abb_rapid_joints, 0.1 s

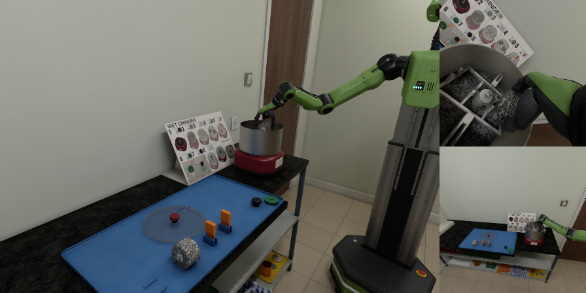R joints 32 42 77 -101 50, 500 -562 223, -19 -4 -98, 27 -96 -2, 64, tips 15 7 125, 24 86 126, 6 85 125, -10 43 56. Torso joints 815. Base. Camera 1595 274 569, -64 -70 -33, -74 67 3
MoveAbsJ [31.5,41.7,77.1,-100.8,50.4], vmax, fine, tool0;
g_MoveTo 63.5;
Set_thumb [15.1,7.4,124.8];
Set_index [23.6,86.4,125.6];
Set_middle [6.4,85.5,125.3];
Set_ring [-10.2,43.1,55.9];
Set_torso [814.9];
Set_base [0.0,0.0,0.0];

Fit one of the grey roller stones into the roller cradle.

MoveAbsJ [31.2,41.6,76.7,-100.3,50.6], vmax, fine, tool0;
g_MoveTo 48.6;
Set_thumb [19.1,57.5,110.7];
Set_index [21.7,60.3,121.7];
Set_middle [5.9,59.7,119.0];
Set_ring [-10.2,43.2,56.0];
